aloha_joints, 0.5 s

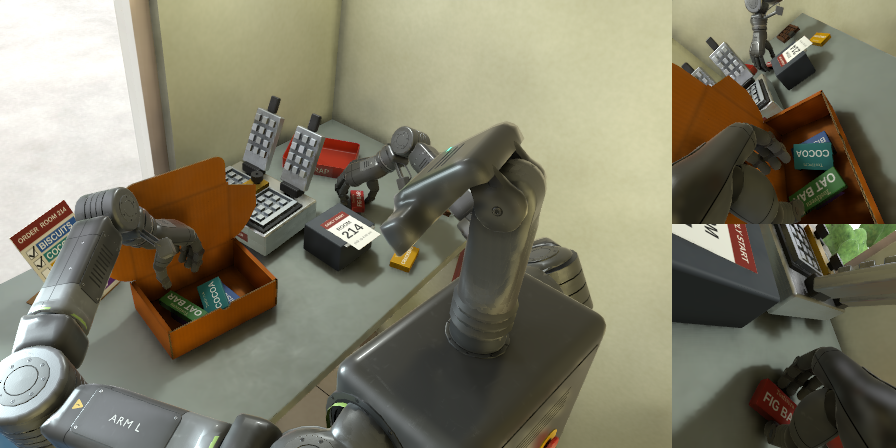R joints 57 42 -22 47 71 -70 -71, 626 -470 16, 18 -16 -97, 67 75 0, 40, tips 15 20 124, 21 75 125, 4 73 125, -12 74 122, -27 75 109. L joints 87 30 -77 76 102 -66 -37, 561 69 128, 0 0 -100, -20 98 0, 44, tips 14 -17 125, 21 -76 125, 4 -77 125, -12 -77 122, -28 -79 110. Torso joints 247. Base. Camera -142 413 870, 53 -57 -63, -68 -73 8
[1.513, 0.528, -1.341, 1.327, 1.789, -1.159, -0.651, 0.46, 0.014, -0.017, 0.125, 0.021, -0.076, 0.125, 0.004, -0.077, 0.125, -0.012, -0.077, 0.122, -0.028, -0.079, 0.110, 0.998, 0.728, -0.377, 0.821, 1.236, -1.214, -1.244, 0.41, 0.015, 0.020, 0.124, 0.021, 0.075, 0.125, 0.004, 0.073, 0.125, -0.012, 0.074, 0.122, -0.027, 0.075, 0.109, 0.247, 0.000, 0.000, 0.000]

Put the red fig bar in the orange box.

[1.513, 0.528, -1.341, 1.327, 1.789, -1.159, -0.651, 0.46, 0.014, -0.017, 0.125, 0.021, -0.076, 0.125, 0.004, -0.077, 0.125, -0.012, -0.077, 0.122, -0.028, -0.079, 0.110, 0.999, 0.727, -0.378, 0.819, 1.234, -1.214, -1.245, 0.31, 0.015, 0.021, 0.125, 0.021, 0.068, 0.125, 0.003, 0.069, 0.125, -0.012, 0.063, 0.122, -0.028, 0.066, 0.109, 0.247, 0.000, 0.000, 0.000]
